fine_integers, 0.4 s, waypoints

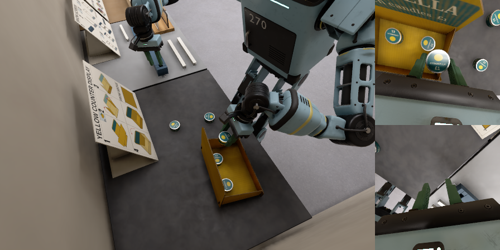R 504 -252 962, -11 14 -98, 63 -75 -18, 35. L 483 219 905, 32 -13 -94, -36 -93 1, 46. Base. Camera 800 474 1551, -30 -49 -82, -82 57 -4
50415,-25218,96247,-27916,-10144,825,3543,48345,21876,90550,29743,-5572,5272,4638,0,0,0

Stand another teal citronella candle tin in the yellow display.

50412,-25225,96256,-27920,-10147,828,3543,48086,31348,88291,29764,-5547,5277,3855,17,22,3
